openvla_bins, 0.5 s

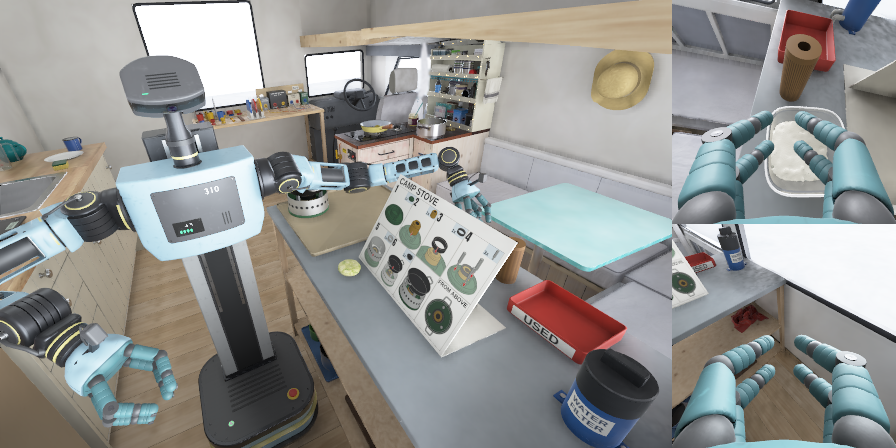R -266 262 476, 83 56 1, -32 50 -80, 20, tips 18 -18 131, 19 19 131, -19 18 131, -19 -18 131. L 440 -7 983, 35 91 -21, -85 22 -49, 22, tips 19 19 131, 19 -19 131, -19 -19 131, -19 19 131. Base. Camera 637, -6 -86 -51

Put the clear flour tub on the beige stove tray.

128 128 128 128 128 128 46 128 128 128 128 128 128 128 128 128 128 128 128 143 155 142 129 138 135 50 128 128 128 128 128 128 128 128 128 128 128 128 128 128 128
